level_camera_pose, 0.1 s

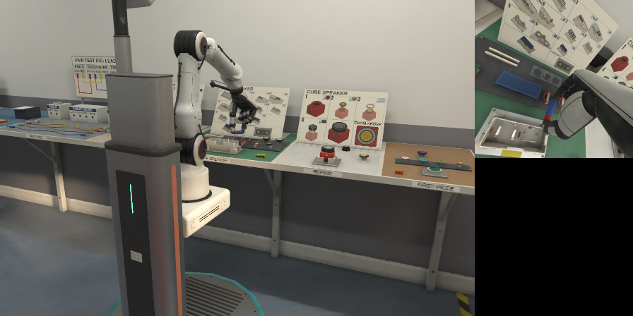R 5 399 1821, -10 99 -13, 57 17 80, 38, tips 21 26 176, 21 107 178, 9 64 89, -14 61 79, -32 60 72. Base. Camera 493, 0 29 96, 100 0 0
R501600705490599487557517580038t500500500i500500500m500500500r500500500l500500500 B500500500

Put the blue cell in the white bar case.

R496600703484598487576520561023t501513498i501487498l501500500
